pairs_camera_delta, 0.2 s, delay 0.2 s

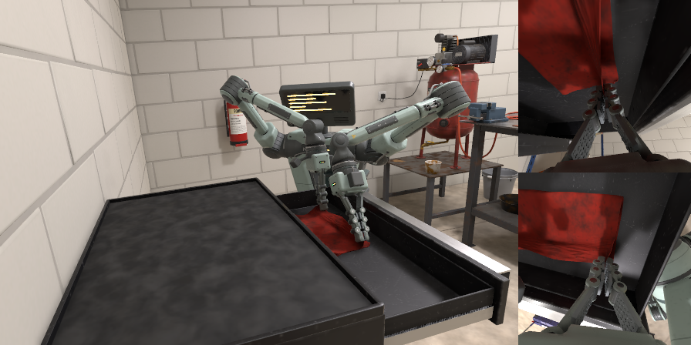R 200 101 1069, 13 99 8, -18 -5 98, 2. L 257 156 854, 17 95 -27, 95 -8 30, 2. Camera 1291, -7 -96 -28

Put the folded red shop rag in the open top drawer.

R: position x=+3 y=+11 z=+4 rotation rx=+6.7 ry=-2.6 rz=+1.9 grip=-2 | L: position x=+2 y=+10 z=+2 rotation rx=+1.4 ry=+0.6 rz=-4.2 grip=-1
